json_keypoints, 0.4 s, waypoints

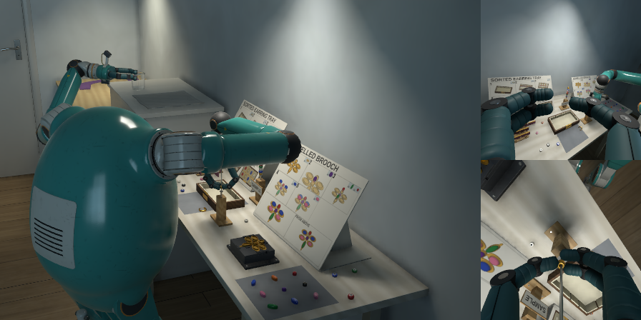R 404 -56 123, 1 0 -100, -38 93 0, 4, tips 0 -12 130, 12 7 130, -12 11 131. L 471 410 436, 47 -88 -8, -88 -47 11, 21, tips 0 20 129, 12 -18 130, -12 -18 130. Base. Camera -928 -1116 846, 76 56 -34, 60 -80 2
{"right": {"points": [402.0, -56.6, 242.5, 407.9, -67.0, 122.5, 399.1, -45.3, 122.5], "thumb": [0.0, -11.9, 129.6], "index": [11.5, 6.9, 129.7], "middle": [-11.5, 10.6, 130.5]}, "left": {"points": [414.7, 515.7, 445.3, 452.8, 400.3, 438.3, 488.4, 419.5, 434.0], "thumb": [0.0, 19.7, 129.3], "index": [11.5, -18.1, 130.4], "middle": [-11.5, -18.1, 130.4]}, "base": [0.0, 0.0, 0.000]}

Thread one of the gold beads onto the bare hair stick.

{"right": {"points": [402.1, -56.7, 243.5, 409.6, -71.2, 123.5, 397.5, -41.2, 123.5], "thumb": [0.0, -17.0, 129.8], "index": [11.5, 12.1, 129.7], "middle": [-11.5, 14.9, 130.8]}, "left": {"points": [414.9, 515.9, 444.9, 453.0, 400.5, 438.0, 488.5, 419.6, 433.6], "thumb": [0.0, 19.9, 129.4], "index": [11.5, -18.3, 130.6], "middle": [-11.5, -18.3, 130.6]}, "base": [-0.1, 0.0, 0.000]}
